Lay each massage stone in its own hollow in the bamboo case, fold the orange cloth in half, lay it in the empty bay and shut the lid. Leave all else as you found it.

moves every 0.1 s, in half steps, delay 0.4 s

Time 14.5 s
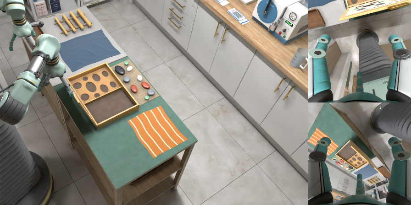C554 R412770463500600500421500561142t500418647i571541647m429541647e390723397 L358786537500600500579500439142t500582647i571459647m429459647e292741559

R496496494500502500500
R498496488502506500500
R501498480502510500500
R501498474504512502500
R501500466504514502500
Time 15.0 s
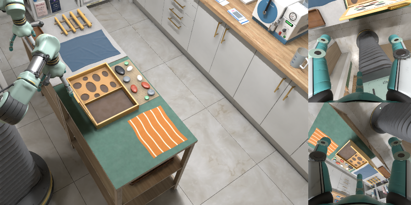C554 R412770463500600500421500561142t500418647i571541647m429541647e390723397 L358786537500600500579500439142t500582647i571459647m429459647e292741559

R503502460506518504500e497516468
R504506454506522504500e495520462
R504510452506524506500e494524458
R502514448508526508500e496532454
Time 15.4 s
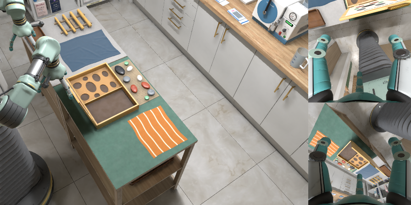C554 R412770460499600502424498565142t500418647i571541647m429541647e390725394 L358786537500600500579500439142t500582647i571459647m429459647e292741559

R500518446508528510500
R498524446510530512500
R496530448509530514500
R494536452509530516500e502558450
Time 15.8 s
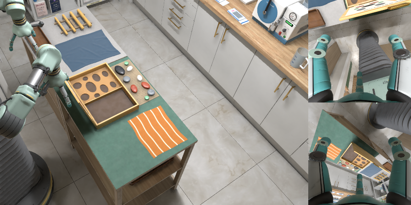C554 R414772452496600506434493574142t500418647i571541647m429541647e389728386 L358786537500600500579500439142t500582647i571459647m429459647e292741559

R492540456507530518500
R489544464507528520500
R485548471507526520500
R481550481507524522500e517578471
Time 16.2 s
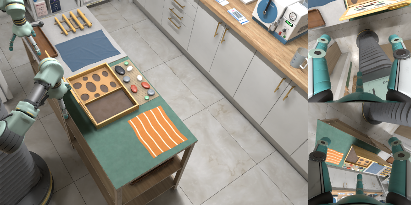C554 R414777444490599513448484584142t500418647i571541647m429541647e389737376 L358786537500600500579500439142t500582647i571459647m429459647e292741559

R478552489507520524500e523584479
R476552501505518524500e528588487
R474552511505514524500e532584499
R469548521501512524500e536580509
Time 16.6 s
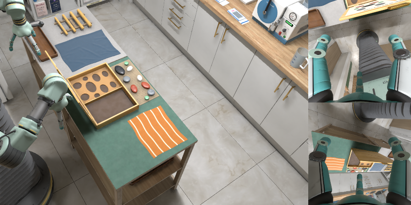C554 R412785438482596520465474590142t500418647i571541647m429541647e389748368 L358786537500600500579500439142t500582647i571459647m429459647e292741559

R467546531499508522500e539576519
R465540537497504520500e545572532
R462534543495502518500e547568538
R460526547493500516500e550558548
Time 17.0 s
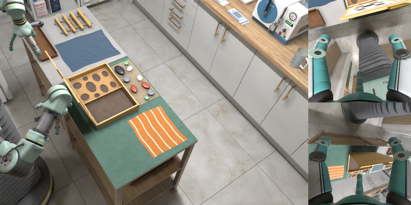C554 R408794438471592527480467592142t500418647i571541647m429541647e393763365 L358786537500600500579500439142t500582647i571459647m429459647e292741559

R458520551492498512500e548546556
R458514551490496508500e548534562
R458510549488496506500e546526568
R460502547486494503500e544512568 Le506500496
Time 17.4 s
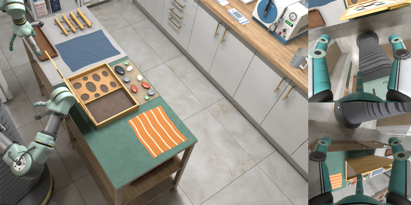C554 R403801444460588526486466593142t500418647i571541647m429541647e399775368 L358786537500600500579500439142t500582647i571459647m429459647e292741559

R460498545484494499500e538500567
R461494541482494495500e536486569
R461490537480496491500e534478569
R467488531482498487500e526470563
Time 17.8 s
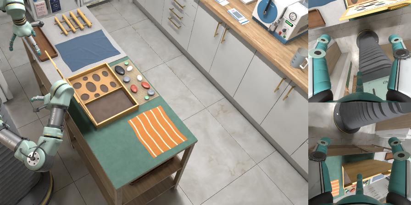C554 R396804453456587520486472595142t500418647i571541647m429541647e407782378 L358786537500600500579500439142t500582647i571459647m429459647e292741559

R469486527483498485500e524470559
R473486521483498485500e518462555
R475484517483500483500e514458551
R480486513485502483500e508456544
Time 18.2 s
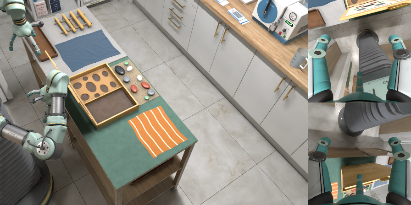C554 R391804459457590509483482597142t500418647i571541647m429541647e413781389 L358786537500600500579500439142t500582647i571459647m429459647e292741559

R482484509487502482500e506460542
R484484505487504484500e503458534
R486486503489504484500e501462530
R488488502489504486500e499462526
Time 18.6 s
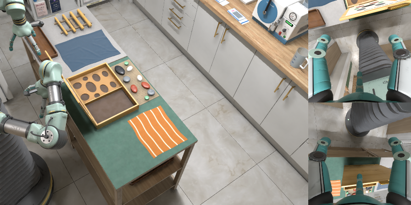C554 R387802463466594499481494598142t500418647i571541647m429541647e416774398 L358786537500600500579500439142t500582647i571459647m429459647e292741559

R490488502491504486500e497464522
R492488500492504488500e497470518
R494490500494502490500e497476514
R494492500496502492500e498482512
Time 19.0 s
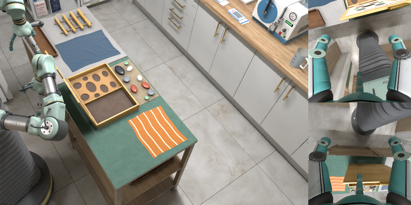C554 R385800464475597492483503599142t500418647i571541647m429541647e417767404 L358786537500600500579500439142t500582647i571459647m429459647e292741559

R494494500
hold
hold
R496496500498500500500
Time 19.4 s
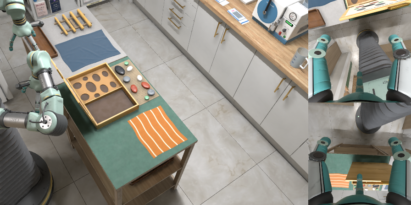C554 R385799464482598488486509599142t500418647i571541647m429541647e416762407 L358786537500600500579500439142t500582647i571459647m429459647e292741559

hold
hold
B500496498
B501490496
B501482493
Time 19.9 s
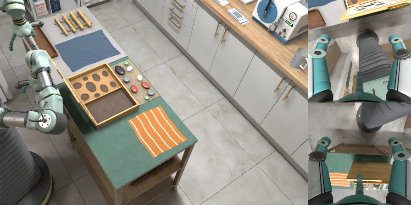C554 R384798464483598488486510599142t500418647i571541647m429541647e416760408 L358786537500600500579500439142t500582647i571459647m429459647e292741559

B501476490
B501469488
B502463485
B502457483
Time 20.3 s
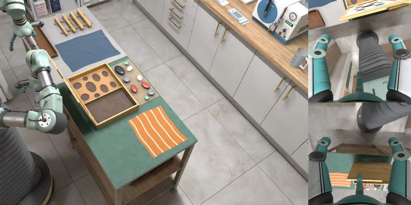C554 R385798463484598487487511598142t500418647i571541647m429541647e417760406 L359786536500600500579500439142t500582647i571459647m429459647e295741558

B502453481
B502449480
B502445478
B502442477
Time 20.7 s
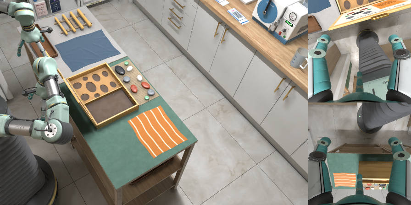C554 R396798452483598488490511599142t500418647i571541647m429541647e426760394 L372786526500600500577500436142t500582647i571459647m429459647e309741550

B502440476
B502439475
B502438475
B502439475
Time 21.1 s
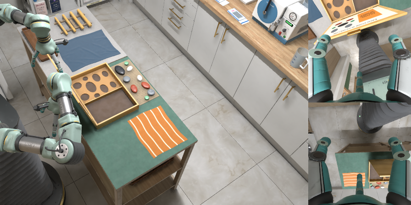C554 R413798432482598489496511599142t500418647i571541647m429541647e440760373 L394786508500600500573500431142t500582647i571459647m429459647e332741536

B502440476
B502442477
B502445478
B502449479
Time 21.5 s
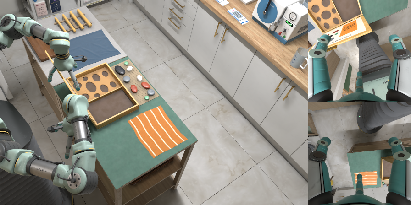C554 R433798407481598490503511599142t500418647i571541647m429541647e454760346 L419786483500600500567500426142t500582647i571459647m429459647e358741516

B502453481
B502458483
B501464486
B501470488
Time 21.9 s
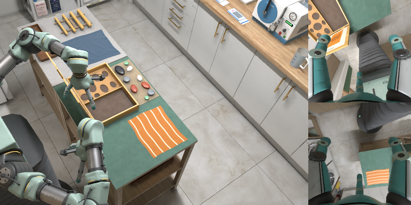C554 R449798381481598492510511599142t500418647i571541647m429541647e466760320 L441786459500600500562500422142t500582647i571459647m429459647e382741497

R492496504 B501476490
B501482493
B500490496
hold
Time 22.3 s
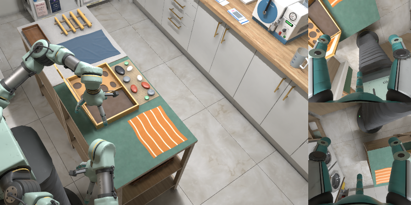C554 R460798362480598493515511598142t500418647i571541647m429541647e474760300 L456786440500600500558500419142t500582647i571459647m429459647e399741481

hold
hold
hold
hold
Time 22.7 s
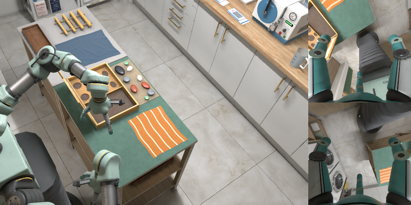C554 R464798353480598493517511598142t500418647i571541647m429541647e477760291 L462786431500600500556500417142t500582647i571459647m429459647e406741474

hold
hold
hold
hold
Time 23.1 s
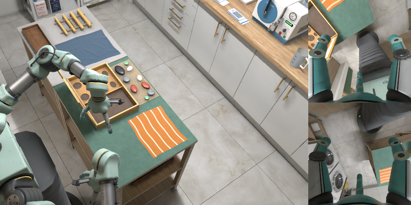C554 R463798355480598493517511598142t500418647i571541647m429541647e477760291 L461786433500600500556500417142t500582647i571459647m429459647e406741473

hold
B500499501
B500497503
B500493506
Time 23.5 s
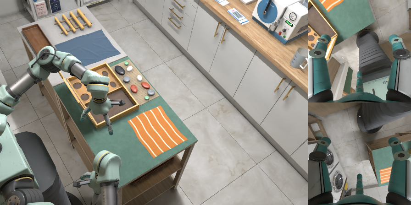C554 R464798353480598493518511598142t500418647i571541647m429541647e477760291 L462786431500600500556500417142t500582647i571459647m429459647e406741473

B500490508
B500486511
B500483514
B500480517
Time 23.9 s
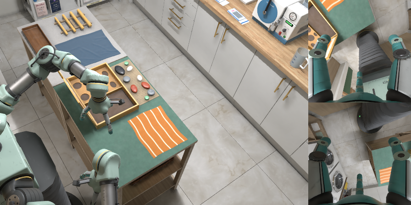C554 R464798354480598493517511598142t500418647i571541647m429541647e477760291 L461786432500600500557500418142t500582647i571459647m429459647e406741473

B500477519
L496498500 B501474522
B501471524
B501468527
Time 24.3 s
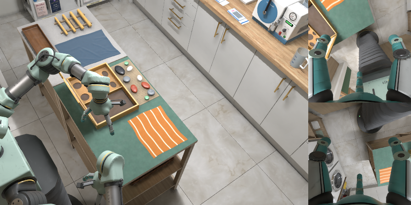C554 R468798352480598492514511598142t500418647i571541647m429541647e483760290 L463786430500600500559500419142t500582647i571459647m429459647e406741469

B501465529
R498498498 B501463532
B501460534
B501457536
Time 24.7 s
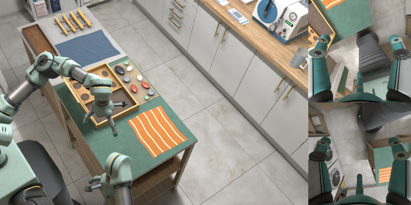C554 R476798350481598491508511599142t500418647i571541647m429541647e495760289 L465786428500600500564500423142t500582647i571459647m429459647e407741463

B501454538
B501452540
B502450542
B502449543
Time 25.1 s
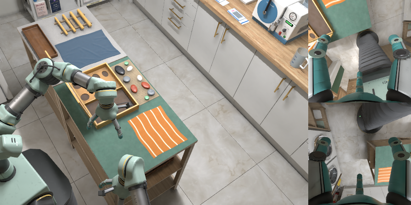C554 R487798348482598489498511599142t500418647i571541647m429541647e512760289 L470786424500600500571500430142t500582647i571459647m429459647e408741454

B502447545
B502444547
B502442548
B502441549
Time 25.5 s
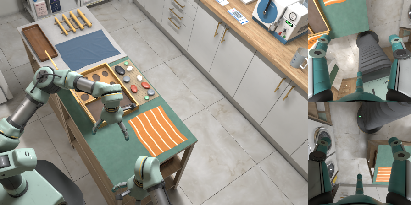C554 R502798347483598487487511599142t500418647i571541647m429541647e533760291 L476786420500600500579500438142t500582647i571459647m429459647e411741443

B503440551
B503439552
B503437552
B503436553
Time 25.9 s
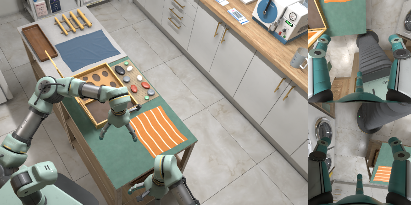C554 R519798348485598485473511596142t500418647i571541647m429541647e558760297 L483786417500600500587500450142t500582647i571459647m429459647e415741430

B503436554
B503436555
B503435555
B503434555
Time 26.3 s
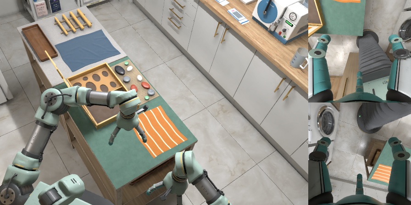C554 R538798351488598483459511591142t500418647i571541647m429541647e584760307 L492786414500600500593500464142t500582647i571459647m429459647e423741417

B503434555
B503435555
B503435555
B503435554
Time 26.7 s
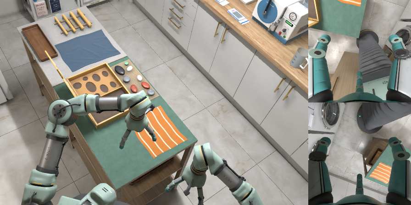C554 R557798359490598481445511583142t500418647i571541647m429541647e609760322 L501786413500600500598500479142t500582647i571459647m429459647e432741405

B503436554
B503437553
B503438553
B503439552
